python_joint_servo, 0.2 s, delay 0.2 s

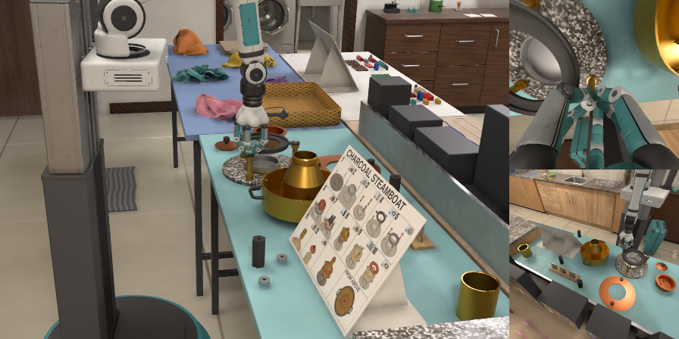R joints -15 46 126 5 8 155, 423 100 116, -1 1 -100, -81 -58 0, 13, tips 0 -17 145, 9 -5 144, 8 7 143, -2 15 145, -26 2 147. Torso joints 860. Base. Camera 325 -1762 847, 5 92 -39, 100 -5 2
arm.servo_j([-0.259, 0.807, 2.196, 0.079, 0.144, 2.702])
arm.gripper.move(0.013)
arm.move_thumb(0.000, -0.017, 0.145)
arm.move_index(0.009, -0.005, 0.144)
arm.move_middle(0.008, 0.007, 0.143)
arm.move_ring(-0.002, 0.015, 0.145)
arm.move_little(-0.026, 0.002, 0.147)
torso.move(0.860)
base.move(0.000, 0.000, 0.000)

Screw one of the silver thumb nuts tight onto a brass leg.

arm.servo_j([-0.273, 0.793, 2.206, 0.059, 0.143, 2.747])
arm.gripper.move(0.015)
arm.move_thumb(0.000, -0.019, 0.145)
arm.move_index(0.011, -0.006, 0.144)
arm.move_middle(0.008, 0.009, 0.143)
arm.move_ring(-0.003, 0.017, 0.145)
arm.move_little(-0.027, 0.002, 0.147)
